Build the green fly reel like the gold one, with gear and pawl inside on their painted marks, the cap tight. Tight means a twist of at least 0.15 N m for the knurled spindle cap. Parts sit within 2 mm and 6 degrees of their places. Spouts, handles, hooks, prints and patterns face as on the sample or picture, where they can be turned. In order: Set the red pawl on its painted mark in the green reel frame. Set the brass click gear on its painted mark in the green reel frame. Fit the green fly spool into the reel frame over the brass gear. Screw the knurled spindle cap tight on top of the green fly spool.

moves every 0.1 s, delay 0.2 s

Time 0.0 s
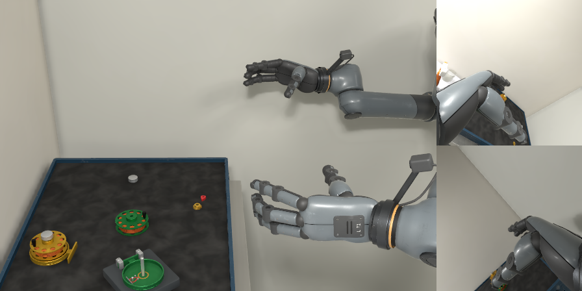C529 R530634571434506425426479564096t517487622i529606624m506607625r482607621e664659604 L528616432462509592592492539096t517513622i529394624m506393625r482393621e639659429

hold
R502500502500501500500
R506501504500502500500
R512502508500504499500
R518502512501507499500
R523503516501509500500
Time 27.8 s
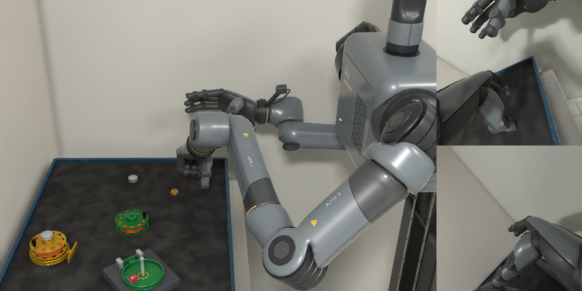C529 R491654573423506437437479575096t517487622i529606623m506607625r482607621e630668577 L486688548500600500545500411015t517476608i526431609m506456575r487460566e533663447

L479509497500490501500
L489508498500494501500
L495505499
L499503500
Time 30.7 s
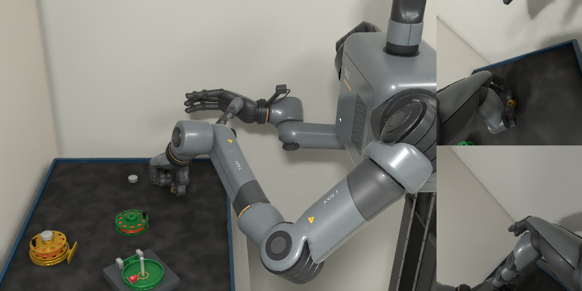C529 R491654573423506437437479575096t517487622i529606623m506607625r482607621e630668578 L473693546500600500564500423004t517471608i525443610m506456571r487460563e532664451

hold
Lt501490496i499509495m500500498r500499498
hold
L500497498500499500500t502489495i499510494m500500498r500499498
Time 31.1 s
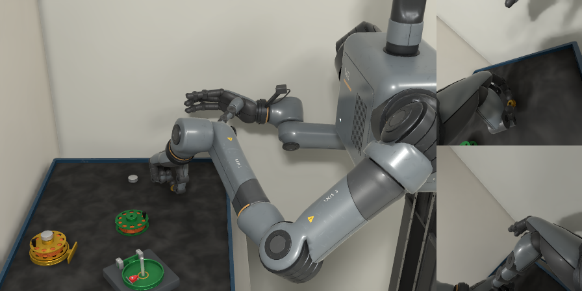C529 R491654573423506437437479575096t517487622i529606623m506607625r482607621e630668578 L473692546500600500564500423004t517471608i525443610m506456569r487459561e532664451

L500493495500498500500
L499485487500494500500t502488495i499511493m500499498r500499498
L498478479499490500500
L497471469500486500500t502487494i499512492m500499498r500499498
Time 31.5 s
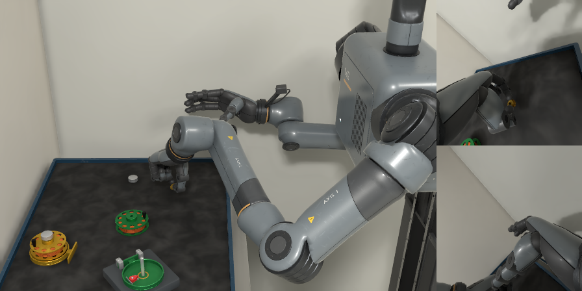C529 R491654574423506437437479575096t517487622i529606623m506607625r482607621e630668578 L473690544500600500566500425004t517471608i525443610m506456567r487458559e532663451

L496469461500483500500
L496472455500482500500
L495477452499481500500
L495486448499480499500
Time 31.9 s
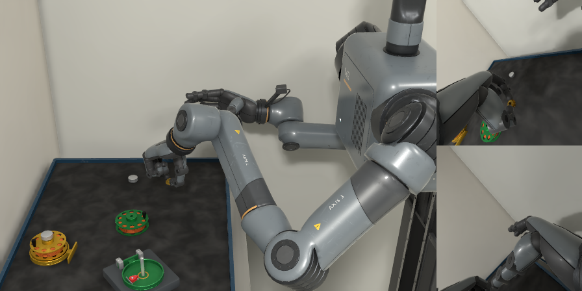C529 R491654573423506436437479575096t517487622i529606623m506607625r482607621e630668578 L471678530500600500581500441005t517471608i525443610m506455564r486457557e534663445

L494493446499480499500
L494498444500481500500
L494500443500481500500
L494502443499480500500
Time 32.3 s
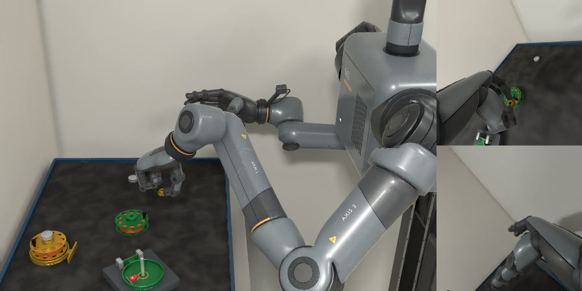C529 R491654573423506436437479575096t517487622i529606623m506607625r482607621e630668578 L469672508500600500594500467005t517471608i525443610m506455564r486457557e539664436

L494503444499480500500
L495504446500481500500
L495506449500482500500
L495508457499485499500
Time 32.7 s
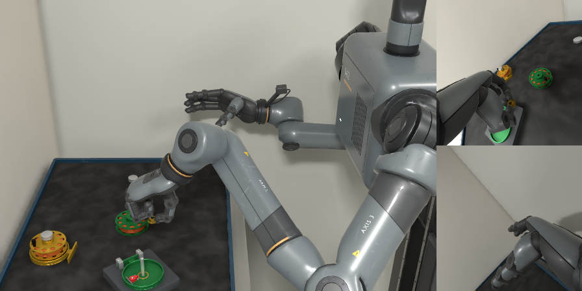C529 R491654573423506436437479575096t517487622i529606623m506607625r482607621e630668578 L466673483500600500600500495005t517471608i525443610m506455564r486457557e548665427

L496509467499489499500
L498507480499493500500
L499505491
hold
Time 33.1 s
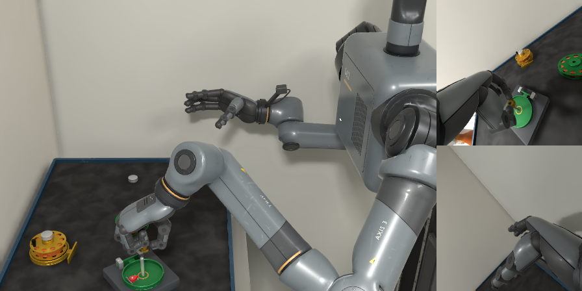C529 R491654573423506436437479575096t517487622i529606623m506607625r482607621e630668578 L464677466501600500599499515005t517471608i525443610m506455564r486457557e554666422

hold
hold
L499501501500499500500
L499502501
L499503500
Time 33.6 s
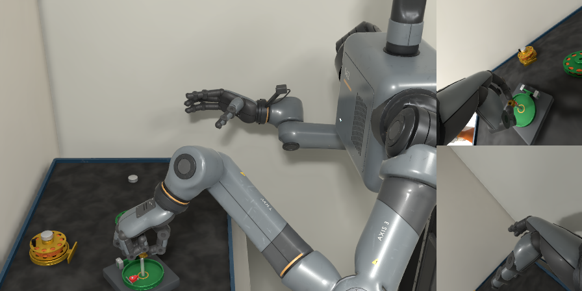C529 R491654573423506437437479575096t517487622i529606623m506607625r482607621e630668578 L464677465501600500599500517005t517471608i525443610m506455564r486457557e555666421

L499503499
L499502499
L499502499
L499502499
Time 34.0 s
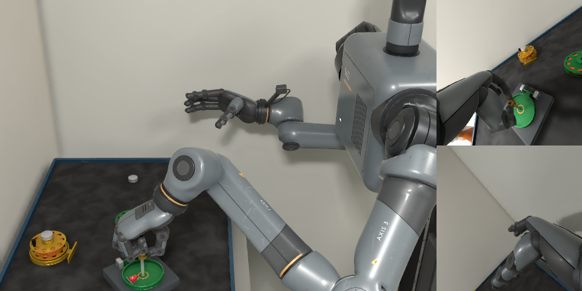C529 R491654573423506437437479575096t517487622i529606623m506607625r482607621e630668578 L464679465501600500598499518005t517471608i525443610m506455564r486457557e556666421

L500503499
hold
L500502500
hold
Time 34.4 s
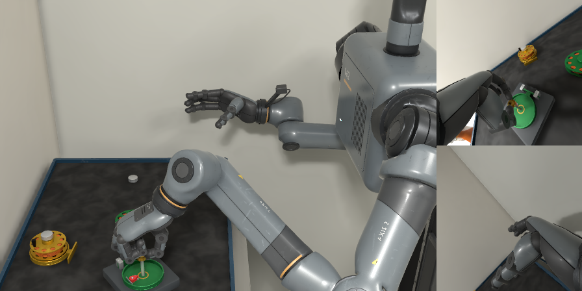C529 R491654573423506437437479575096t517487622i529606623m506607625r482607621e630668578 L463679465501600500598500518005t517471608i525443610m506455564r486457557e556666421

hold
L500500500
hold
L500501500
L500506500
L500513500
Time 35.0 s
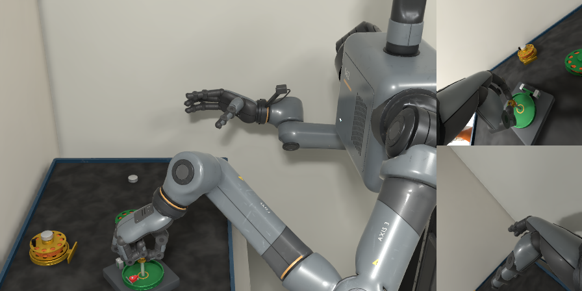C529 R491654573423506437437479575096t517487622i529606623m506607625r482607621e630668578 L463680465501600500598499518005t517471608i525443610m506455564r486457557e556666421

L500518500
L500520500
L500515500
L500509500
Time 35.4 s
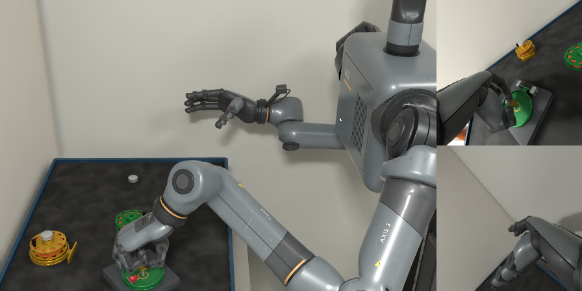C529 R491654573423506437437479575096t517487622i529606623m506607625r482607621e630668578 L463686465501600500598499518005t517471608i525443610m506455564r486457557e558668422

L500504500
hold
hold
L500501500500501500500t501493497i499506497
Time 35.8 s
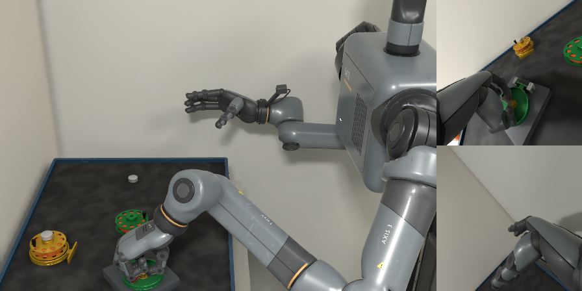C529 R491654573423506437437479575096t517487622i529606623m506607625r482607621e630668578 L463689465500600500598500518005t517471608i525443610m506455564r486457557e560669422

Lt500500499i500501500
Lt500501500i500499500
L500500500t500502500i500498500
L500499500t500503500i500497500
L500497500t500503500i500496500
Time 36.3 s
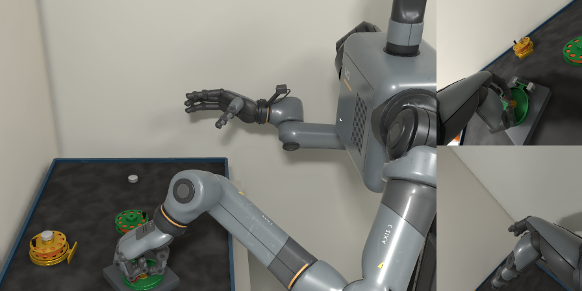C529 R491654573423506437437479575096t517487622i529606623m506607625r482607621e630668578 L463689465500600500599500517005t517471608i525443610m506455564r486457557e560668422

L500493500t500505500i501490500m500501504r500501504
L500491500t501502500i501492500m500501507r500501505
L500494500t501499500m500501508r500501505
Lm500500506r500501505
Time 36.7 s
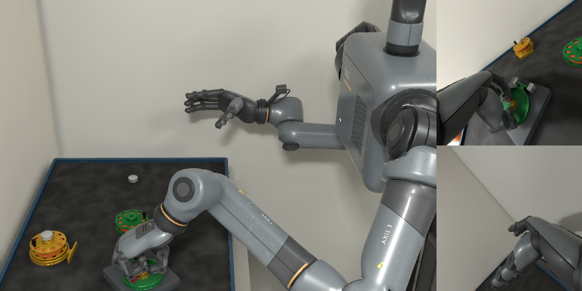C529 R491654573423506437437479575096t517487622i529606623m506607625r482607621e630668578 L464688465500600500599500517011t516475608i525439609m506455565r486457557e559668422

Li500500499m500500504r500501504
Lr500501504
L500499500
L500497501
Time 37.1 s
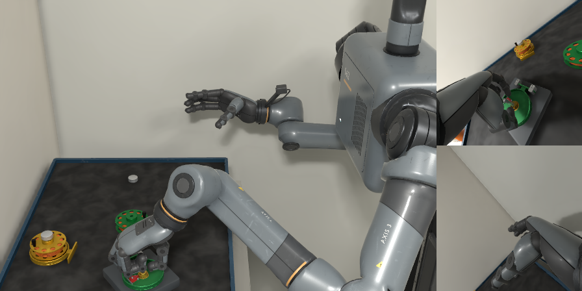C529 R491654573423506437437479575096t517487622i529606623m506607625r482607621e630668578 L464687465500600500599500517013t517474608i526433609m506456573r487459564e559668422

L499493502500501500500t500503499i500497500
L498486506500505500500t500505499i501495500
L497481510500509500500
L496480518500513500500t500503500
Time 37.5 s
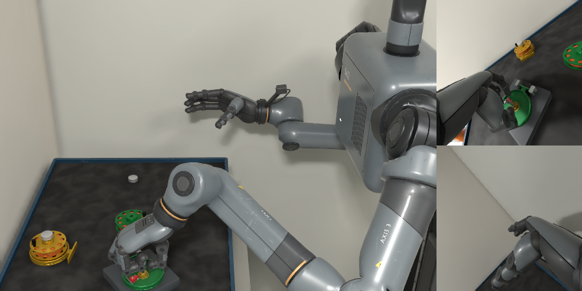C529 R491654573423506437437479575096t517487622i529606623m506607625r482607621e630668578 L463685465500600500599500516013t517474608i526433609m506456574r487459566e558668422

L494481526500516500500
L491487534500518500500
L489494539500519500500e478492509
L489498542501519500500
